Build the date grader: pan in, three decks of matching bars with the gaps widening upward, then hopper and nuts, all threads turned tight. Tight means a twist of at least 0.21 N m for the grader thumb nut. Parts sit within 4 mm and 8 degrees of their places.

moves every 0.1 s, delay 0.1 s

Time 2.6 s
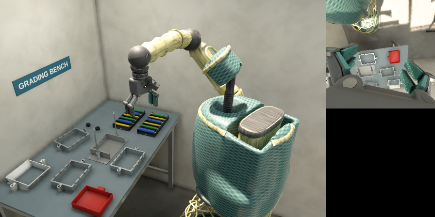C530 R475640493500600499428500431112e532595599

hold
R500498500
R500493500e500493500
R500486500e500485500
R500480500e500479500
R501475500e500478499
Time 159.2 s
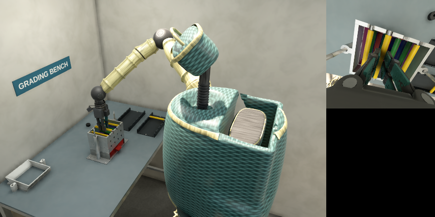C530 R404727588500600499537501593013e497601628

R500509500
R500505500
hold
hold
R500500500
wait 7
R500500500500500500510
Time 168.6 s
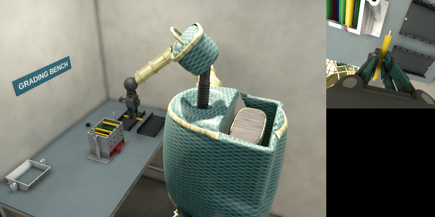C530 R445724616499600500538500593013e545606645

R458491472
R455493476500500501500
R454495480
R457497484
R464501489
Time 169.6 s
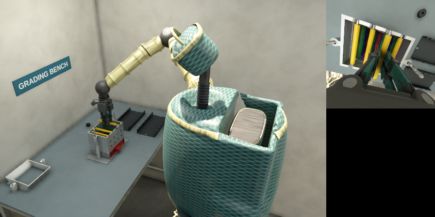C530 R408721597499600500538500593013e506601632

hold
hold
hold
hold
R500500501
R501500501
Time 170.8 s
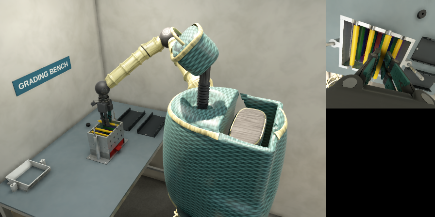C530 R408722597499600500538501593013e506601632

R500514500
R500513500
R501512499
R500510499
R500506500
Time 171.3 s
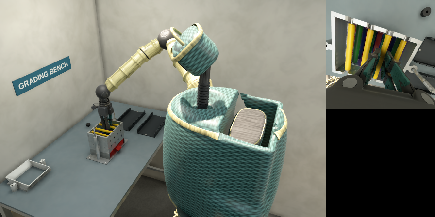C530 R408728597499600500538501593013e503604633

hold
hold
hold
hold
R500500500500500500510
R500500500500500500504
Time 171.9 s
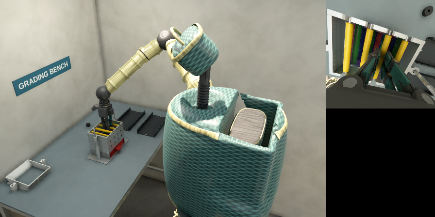C530 R408730597499600500538501593013e502605633

hold
R500499499
hold
hold
R500497500
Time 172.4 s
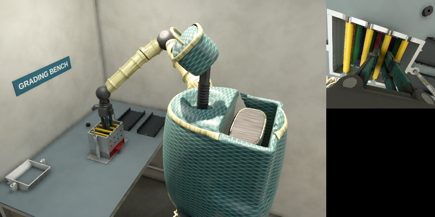C530 R408730597499600500538501593017e502604633

R500488500
R498480499
R491478495
R481482491
R467490486
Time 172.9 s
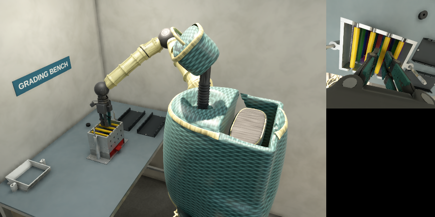C530 R406723597499600500538501593017e504602632

R456496481500500500505
R452501478
R453504477
R453507476
R453510476
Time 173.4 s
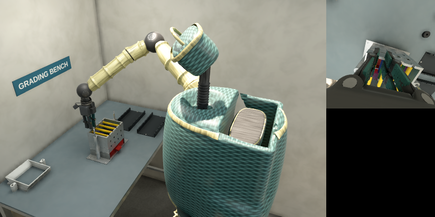C530 R384721587500600499538501593017e485604622

R455513475
R457516473
R459519472
R461521471
R462522470
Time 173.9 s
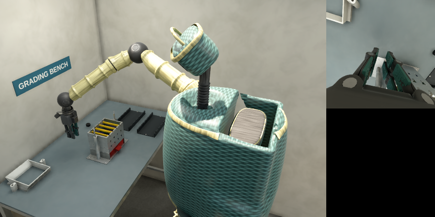C530 R358730572500600499538501593022e463615608

R462523470
R462523470501500501500
R462523470
R462522470
R463522470
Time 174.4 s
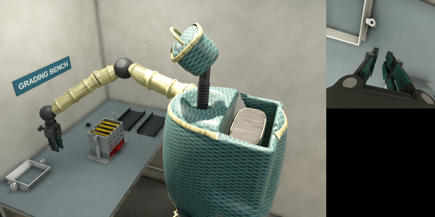C530 R338742556500600499538501593022e444631591

R465522471
R468521475
R477518482
R486515490
R494508496
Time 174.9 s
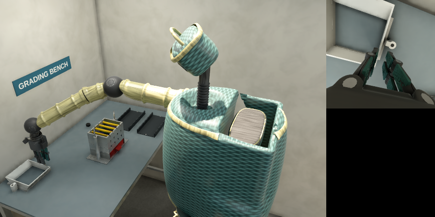C530 R322753544500600499538501593022e432649571

hold
R500500501
R501500500500500500500
R500502500
R501509500
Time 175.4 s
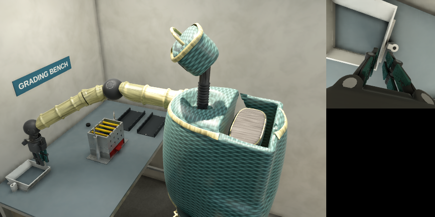C530 R321754543499600500538501593022e431652569

R502517499
R502519499
R500515500
R500510500
R501506499500500500478
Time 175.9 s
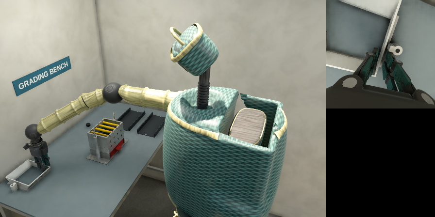C530 R322762543499600499538501593022e431657568

R500503499
R500501500
R500500500
hold
hold
hold
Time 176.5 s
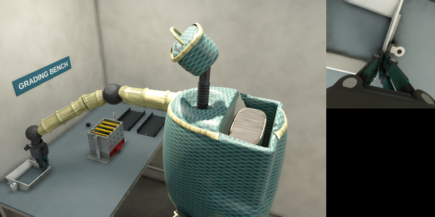C530 R322763543499600499538501593004e431658568

hold
R500488500
R502476501e502478504
R509468507
R519467513
R527466522
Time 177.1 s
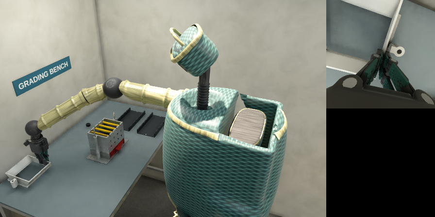C530 R324754545499600500538500593004e432650570

R532466526
R534467527
R535467527
R536469528
R536469528
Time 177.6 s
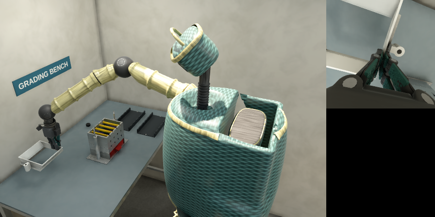C530 R341737558499600500537500593004e445629590

R536469528498500500500
R535468527
R535468527
R536468526
R536468526e538473524
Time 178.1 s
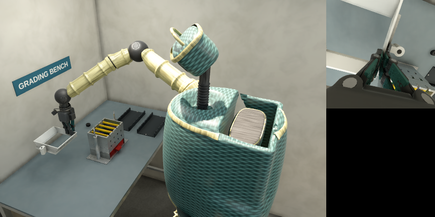C530 R360720573499600499537501593004e463613607

R536469526
R537470526
R539472526
R541475526
R543479525
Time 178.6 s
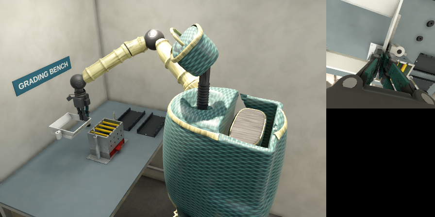C530 R380705586499600499537501593004e485600619

R545484525499501500500
R546489525
R547494526
R547497525
R545501523
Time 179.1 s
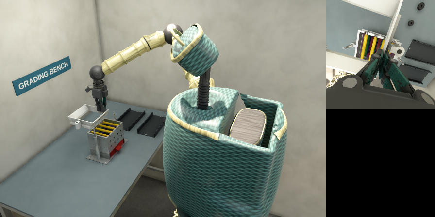C530 R405699600498600499538502592004e511596631

R540504520
R529507515
R518508509
R509506504
hold
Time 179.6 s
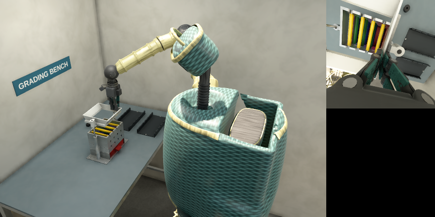C530 R421702608499600499538502592004e529598639

hold
R500499499499499501500
hold
hold
R500504498499501500500
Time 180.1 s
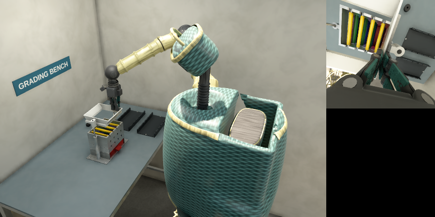C530 R421702608498600498537502593004e530599639

R499509497
R499511498
R500512499499500501500
R500517499
R500523499
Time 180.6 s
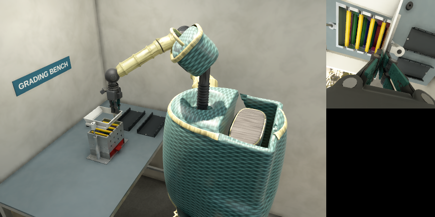C530 R421707608499600497538503592004e529601640

R500526499
R500523500
R500517499
R500511499
R500505499
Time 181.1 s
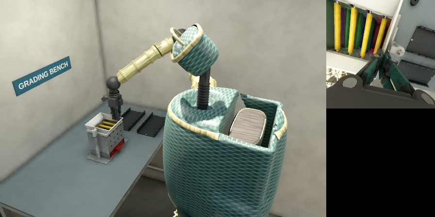C530 R421719608498600497538504592004e524605641

hold
hold
R500500500
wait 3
R500499500
hold
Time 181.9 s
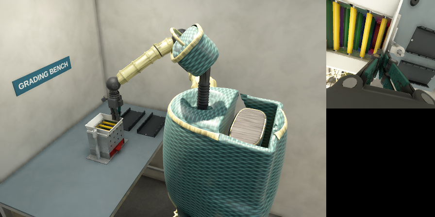C530 R421720608498600497538503592004e524605641

hold
hold
R500499499500500500510
R500500499
R500501498
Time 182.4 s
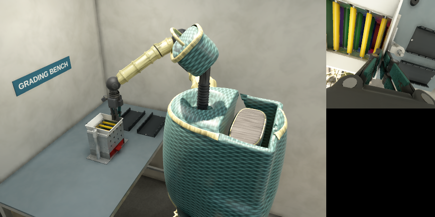C530 R421720608498600497538503592015e524605641

hold
hold
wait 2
R500491500
R500480500
R499465501500494500500
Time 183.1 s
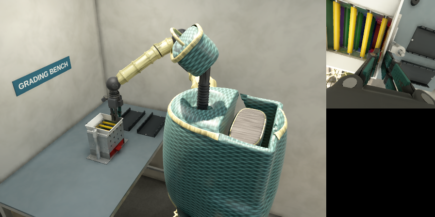C530 R421719608498600497538503592016e524605641

R498454503501484500500
R492455511501478500500
R484464520500477500530
R477485529500478499500
R471508535501477499500
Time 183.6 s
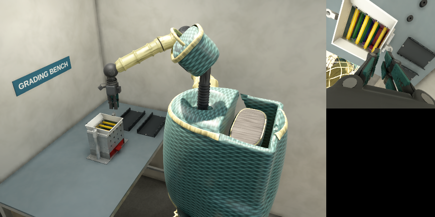C530 R418699612498600497511503599020e530601640

R470525536501476500500
R473533534501475500500
R476538530501475501500
R477542525501476501500
R475544522501476501500
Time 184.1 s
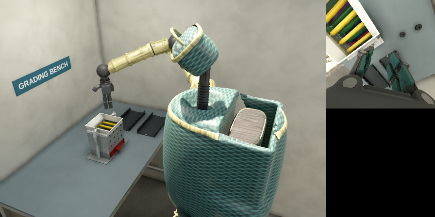C530 R404710630500600498467502594046e517612642

R470542519501476501500
R468542517501475501500
R468542517501475501500
R469543516501475501500
R471545515501476501500
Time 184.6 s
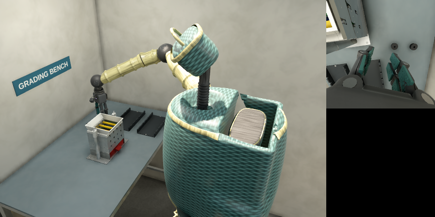C530 R388732641501600498429502570046e500629641

R475546513501477501500
R480546510501477502500
R486539506501481502500
R493530503501486501500
R497518501501492501500
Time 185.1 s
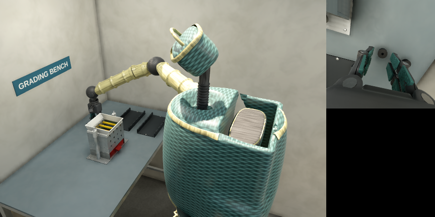C530 R377755648500600499407501536046e486647637

R500508500501497501500
R500501499
hold
R500500499
hold
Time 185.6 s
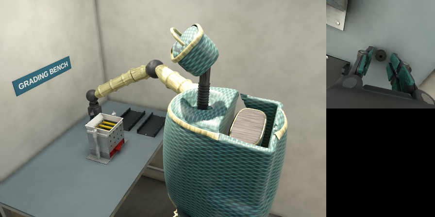C530 R376760648499600499404499529046e485650636

R500501500
R500506500
R500511499
R500512499
R500509499
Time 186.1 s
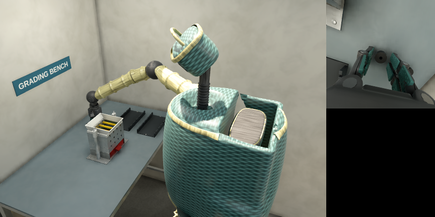C530 R376763648499600499404500529046e484652636

R500505499
R500503499500500500478
hold
R500501500
hold
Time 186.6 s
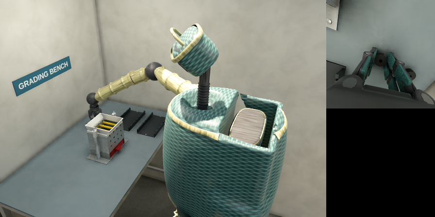C530 R376766648499600499404500529029e483654635

hold
R500500500500500500494
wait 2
R500488499
R500474497500497500500
R499462489500488500500
R499459479500478500500
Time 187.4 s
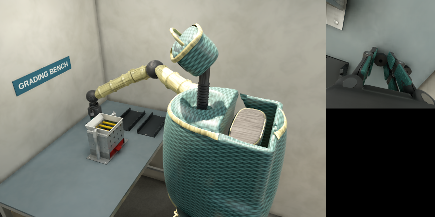C530 R376759647499600499403499525029e485651636

R497458470500473500500
R497459465500471499500
R497459463500470499500
R498461462500470500500
R498462460500470500500
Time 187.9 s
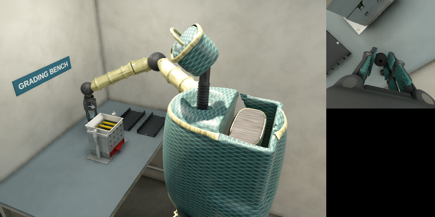C530 R374737630499600500403499474029e488638636

R499463460500471499500
R499464459499471499500
R501466457499471499500
R504469455500470499500
R507472454500470500500
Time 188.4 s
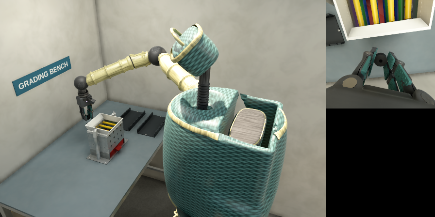C530 R374718609500600500431500427029e488629634

R511477453500471500500
R515481452499471499500
R519485452499471499500
R521487453499471499500
R523491456500472499500
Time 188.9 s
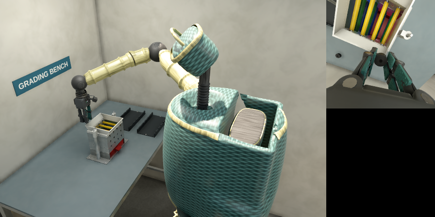C530 R381707583500600500480500402029e489622632

R522495460500475500500
R519500471499481500500
R515504483499487499500
R508504493499493499500
hold
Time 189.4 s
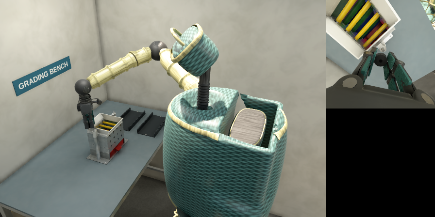C530 R391706567500600500517500401029e489620632

hold
R507501500
R513502501
R511503502
R505504501
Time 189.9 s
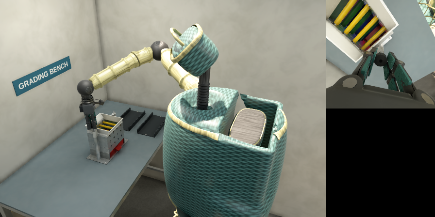C530 R395707567500600500517500401029e491620633

R501506500
R500507499
R501507499
R501507500
R500506500
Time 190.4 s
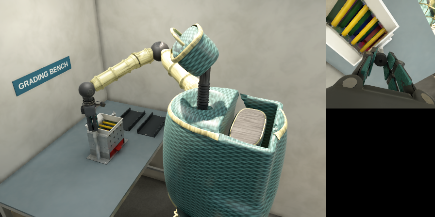C530 R395711568500600500517500401029e492622634

R500505499
hold
R500501500
hold
hold
R500501500500522500500
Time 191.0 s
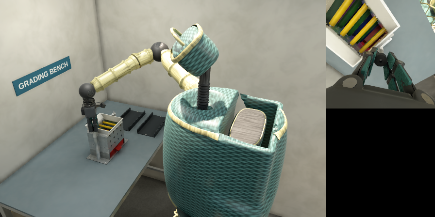C530 R395712568500600499517499401029e491622634

R500501501500544500500
R500501501501553500500
R500501501501554500500
R500501501500554500500
R500501501501553500500
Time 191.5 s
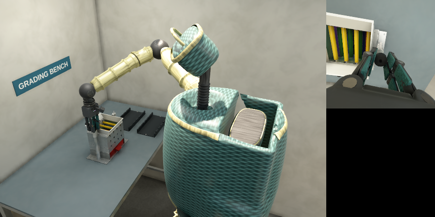C530 R395712568500600499441499419029e491618633

R500501501501553500500
R500501501500554500500
R500500501501554499500
R500500501501554499500
R500500501501554500500
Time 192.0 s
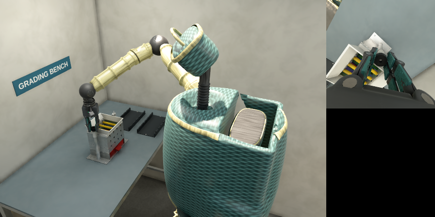C530 R395712568500600499400500504029e491611629

R501500501501554500500
R501500501501553500500e498479487
R501500501501553499500
R501500501501554499500
R501500501501554499500
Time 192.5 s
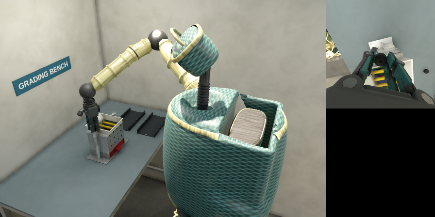C530 R395712568500600499448501585029e490602624

R501500501500553500500
R501500501500553500500
R501500500501554499500
R501500500501554499500e494475476
R500500500501554499500
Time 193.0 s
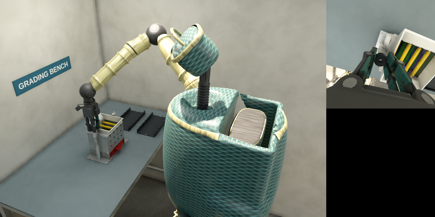C530 R395712568499600499533501594029e488592616

R500500500501554499500
R500500500501553499500
R500500500501553499500e493475468
R500499500501553499500
R500499500501553499500
